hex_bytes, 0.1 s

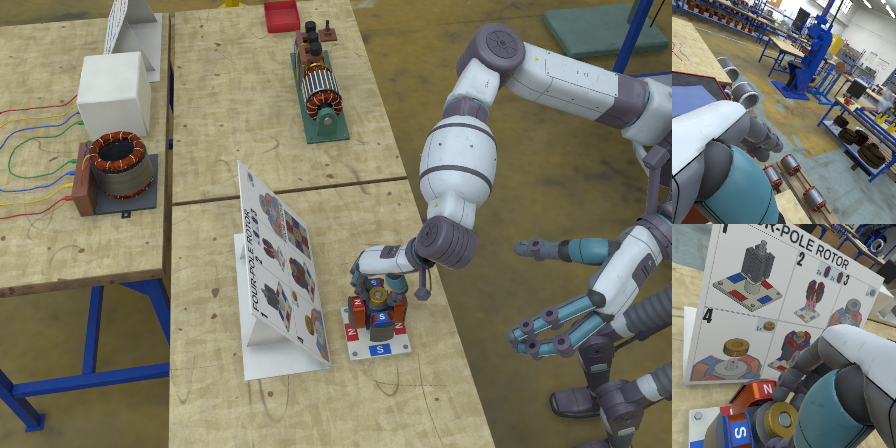R 90 1112 754, 1 100 2, -88 0 47, 37, tips 19 28 153, 34 86 155, 9 85 155. L 250 691 472, -83 52 20, 21 -3 98, 119, tips 21 14 152, 30 -130 154, 6 -130 154. Base. Camera 1267, 0 76 65, 100 0 0

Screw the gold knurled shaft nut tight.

8007FD80781780158A9C280080080080080080080080C808800800800800800800000800800800800800800800800800800800800
